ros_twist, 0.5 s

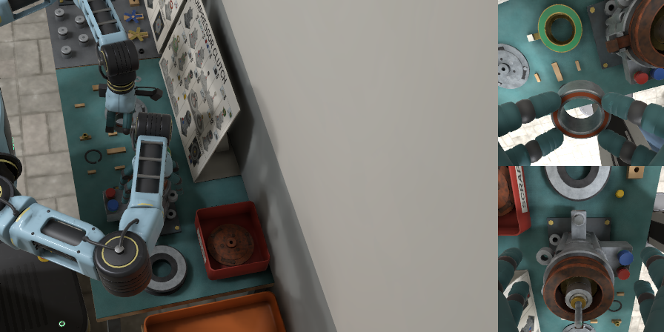R 394 -164 193, -1 -1 -100, -100 8 1, 109, tips 19 -62 131, 19 63 131, -19 62 131, -19 -62 131. L 377 16 216, 1 -1 -100, -39 -92 0, 30, tips 18 23 109, 19 -23 109, -19 -23 109, -19 23 109. Base. Camera 136 -960 1553, 30 48 -82, 93 -35 13

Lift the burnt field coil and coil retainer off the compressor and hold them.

right_twist: {linear: {x: 0.007, y: 0.071, z: -0.065}, angular: {x: 0.00, y: 0.00, z: 0.00}}
right_gripper: {position: 0.108}
right_thumb: {thumb_x: 0.000, thumb_y: 0.000, thumb_z: 0.000}
right_index: {index_x: 0.000, index_y: 0.000, index_z: 0.000}
right_middle: {middle_x: 0.000, middle_y: 0.000, middle_z: 0.000}
right_ring: {ring_x: 0.000, ring_y: 0.000, ring_z: 0.000}
left_twist: {linear: {x: -0.039, y: 0.193, z: -0.129}, angular: {x: 0.00, y: 0.00, z: 0.33}}
left_gripper: {position: 0.015}
left_thumb: {thumb_x: 0.000, thumb_y: 0.000, thumb_z: 0.000}
left_index: {index_x: 0.000, index_y: 0.000, index_z: 0.000}
left_middle: {middle_x: 0.000, middle_y: 0.000, middle_z: 0.000}
left_ring: {ring_x: 0.000, ring_y: 0.000, ring_z: 0.000}
cmd_vel: {linear: {x: 0.000, y: 0.000}, angular: {z: 0.000}}
